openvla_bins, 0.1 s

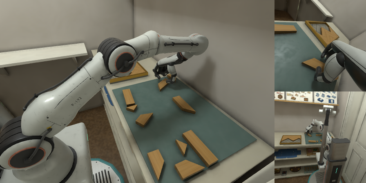R 167 -68 816, 0 79 61, -71 -44 56, 26, tips 23 33 155, 23 100 156, 9 62 105, -14 57 94, -30 55 85. Base. Camera 1326, 0 -79 -61

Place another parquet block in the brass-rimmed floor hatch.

128 129 127 128 125 126 48 128 128 128 128 128 128 128 128 128 128 128 128 128 128 128 128 128 128
